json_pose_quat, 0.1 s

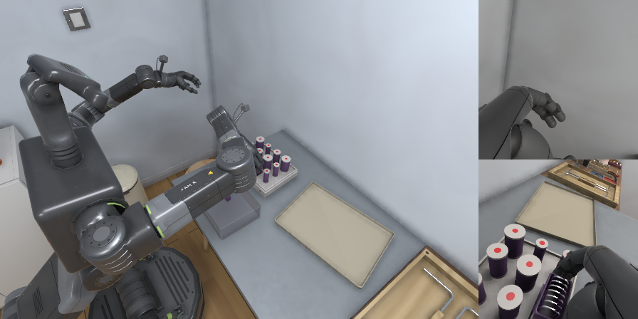R 586 -49 93, 32 0 -95, 3 -100 1, 56, tips 16 12 124, 24 82 125, 6 82 125, -10 43 56, -22 42 51. L 583 363 221, 62 -53 -57, -65 -76 0, 45, tips 15 -17 124, 24 -77 125, 6 -77 125, -10 -40 66, -21 -39 59. Base. Camera 118 -588 823, 42 56 -71, 80 -59 0
{"right": {"position": [0.586, -0.049, 0.093], "rotation": [0.002, 0.987, 0.016, 0.162], "gripper": 0.056, "thumb": [0.016, 0.012, 0.124], "index": [0.024, 0.082, 0.125], "middle": [0.006, 0.082, 0.125], "ring": [-0.010, 0.043, 0.056], "little": [-0.022, 0.042, 0.051]}, "left": {"position": [0.583, 0.363, 0.221], "rotation": [0.158, 0.832, -0.308, 0.433], "gripper": 0.045, "thumb": [0.015, -0.017, 0.124], "index": [0.024, -0.077, 0.125], "middle": [0.006, -0.077, 0.125], "ring": [-0.010, -0.040, 0.066], "little": [-0.021, -0.039, 0.059]}, "base": [0.000, 0.000, 0.000]}

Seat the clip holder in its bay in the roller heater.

{"right": {"position": [0.585, -0.050, 0.093], "rotation": [0.001, 0.986, 0.012, 0.167], "gripper": 0.041, "thumb": [0.016, 0.024, 0.123], "index": [0.023, 0.076, 0.125], "middle": [0.006, 0.076, 0.124], "little": [-0.021, 0.041, 0.051]}, "left": {"position": [0.583, 0.364, 0.221], "index": [0.024, -0.076, 0.125]}}
